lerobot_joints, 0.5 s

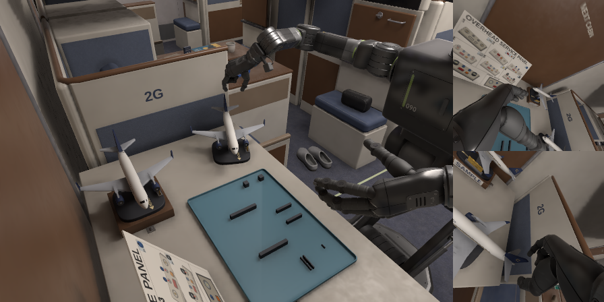R joints 99 76 -83 108 -127 86 -137, 484 -475 206, -3 -32 -95, 95 -32 7, 30, tips 15 16 124, 15 79 125, 7 43 71, -10 41 63, -22 39 56. L joints 63 35 -13 87 81 -76 78, 592 193 366, 7 -98 -16, -93 -13 34, 96, tips 15 12 123, 21 -106 124, 4 -106 125, -13 -107 122, -28 -104 102. Torso joints 276. Base. Camera 928 464 694, -31 -73 -60, -91 41 -3
{"right_j1.pos": 99.1, "right_j2.pos": 75.7, "right_j3.pos": -83.4, "right_j4.pos": 107.5, "right_j5.pos": -126.6, "right_j6.pos": 85.6, "right_j7.pos": -137.2, "right_grip.pos": 31, "right_thumb_x.pos": 14.9, "right_thumb_y.pos": 16.3, "right_thumb_z.pos": 124.3, "right_index_x.pos": 15.2, "right_index_y.pos": 78.6, "right_index_z.pos": 125.0, "right_middle_x.pos": 6.7, "right_middle_y.pos": 43.1, "right_middle_z.pos": 70.6, "right_ring_x.pos": -10.0, "right_ring_y.pos": 40.6, "right_ring_z.pos": 62.6, "right_little_x.pos": -21.5, "right_little_y.pos": 39.3, "right_little_z.pos": 56.4, "left_j1.pos": 63.4, "left_j2.pos": 35.0, "left_j3.pos": -12.5, "left_j4.pos": 87.2, "left_j5.pos": 80.6, "left_j6.pos": -76.2, "left_j7.pos": 77.9, "left_grip.pos": 100, "left_thumb_x.pos": 15.1, "left_thumb_y.pos": 12.0, "left_thumb_z.pos": 123.1, "left_index_x.pos": 21.1, "left_index_y.pos": -105.6, "left_index_z.pos": 124.2, "left_middle_x.pos": 4.0, "left_middle_y.pos": -106.2, "left_middle_z.pos": 125.3, "left_ring_x.pos": -12.5, "left_ring_y.pos": -106.9, "left_ring_z.pos": 121.5, "left_little_x.pos": -28.1, "left_little_y.pos": -104.4, "left_little_z.pos": 102.2, "t1.pos": 276.0, "forward.pos": 0.0, "left.pos": 0.0, "turn_left.pos": 0.0}

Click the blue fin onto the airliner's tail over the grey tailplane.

{"right_j1.pos": 101.8, "right_j2.pos": 79.1, "right_j3.pos": -80.3, "right_j4.pos": 117.8, "right_j5.pos": -123.3, "right_j6.pos": 93.8, "right_j7.pos": -134.3, "right_grip.pos": 45, "right_thumb_x.pos": 14.9, "right_thumb_y.pos": 6.8, "right_thumb_z.pos": 124.2, "right_index_x.pos": 15.0, "right_index_y.pos": 86.4, "right_index_z.pos": 124.9, "right_middle_x.pos": 5.7, "right_middle_y.pos": 43.9, "right_middle_z.pos": 73.2, "right_ring_x.pos": -9.9, "right_ring_y.pos": 40.6, "right_ring_z.pos": 66.4, "right_little_x.pos": -21.5, "right_little_y.pos": 39.3, "right_little_z.pos": 58.4, "left_j1.pos": 63.5, "left_j2.pos": 34.9, "left_j3.pos": -12.6, "left_j4.pos": 87.1, "left_j5.pos": 80.6, "left_j6.pos": -76.2, "left_j7.pos": 77.8, "left_grip.pos": 100, "left_thumb_x.pos": 15.0, "left_thumb_y.pos": 11.9, "left_thumb_z.pos": 123.1, "left_index_x.pos": 21.1, "left_index_y.pos": -105.6, "left_index_z.pos": 124.2, "left_middle_x.pos": 4.0, "left_middle_y.pos": -106.2, "left_middle_z.pos": 125.3, "left_ring_x.pos": -12.6, "left_ring_y.pos": -106.9, "left_ring_z.pos": 121.5, "left_little_x.pos": -28.1, "left_little_y.pos": -104.4, "left_little_z.pos": 102.2, "t1.pos": 276.0, "forward.pos": 0.0, "left.pos": 0.0, "turn_left.pos": 0.0}
